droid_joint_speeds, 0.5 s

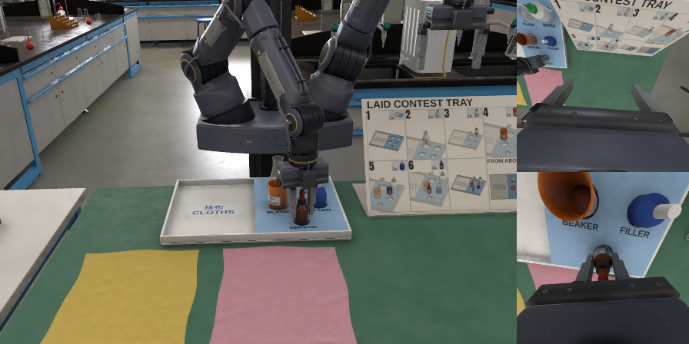R joints -37 66 -14 84 -7 40 21, 475 45 857, 0 0 -100, -26 97 0, 33. L joints 5 11 -4 81 -19 85 -7, 437 361 1187, 0 0 -100, 0 100 0, 110. Torso joints 577. Base. Camera 1477 -69 1404, -91 1 -41, 2 100 -2

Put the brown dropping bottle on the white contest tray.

[0.02, 0.03, 0.00, 0.00, 0.00, -0.05, 0.00, 0.53, 0.00, 0.00, 0.00, 0.00, 0.00, 0.00, 0.00, 0.00, 0.000, 0.000, 0.000, 0.000]
